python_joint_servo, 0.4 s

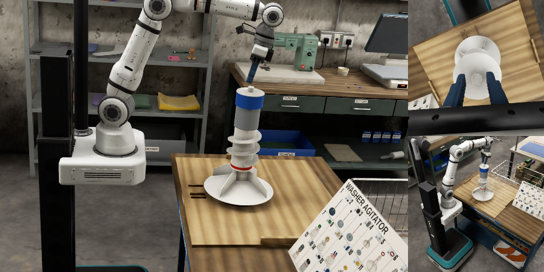R joints 13 14 81 1 97 5, 512 -101 464, -20 7 -98, 30 95 0, 33. Torso joints 513. Base. Camera 88 -1752 917, 16 91 -37, 99 -13 9
arm.servo_j([0.230, 0.251, 1.416, 0.020, 1.684, 0.079])
arm.gripper.move(0.033)
torso.move(0.513)
base.move(0.000, 0.000, 0.000)

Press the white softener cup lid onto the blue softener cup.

arm.servo_j([0.234, 0.050, 1.611, 0.019, 1.692, 0.075])
arm.gripper.move(0.040)
